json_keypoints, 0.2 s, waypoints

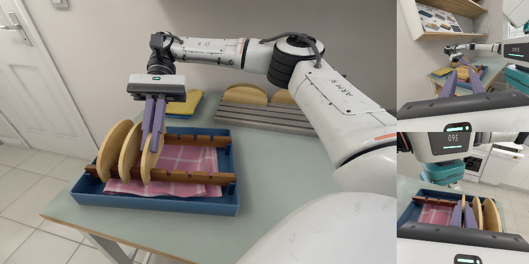R 407 -124 94, -61 54 -58, 66 75 0, 7. L 492 178 179, -13 -99 -1, -99 13 0, 35. Base. Head -37 38. Camera 139 -52 334, 63 -47 -61, -60 -80 0
{"right": {"points": [480.1, -188.8, 162.9, 397.5, -134.1, 93.9, 415.7, -113.5, 93.9]}, "left": {"points": [508.0, 296.8, 180.0, 465.2, 181.4, 179.2, 519.4, 174.2, 179.1]}, "base": [0.0, 0.0, 0.000], "head": [-0.644, 0.662]}

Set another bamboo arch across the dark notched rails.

{"right": {"points": [480.0, -188.9, 162.2, 392.1, -140.2, 93.0, 420.9, -107.7, 93.1]}, "left": {"points": [508.1, 296.8, 179.7, 465.3, 181.4, 179.3, 519.5, 174.2, 179.1]}}
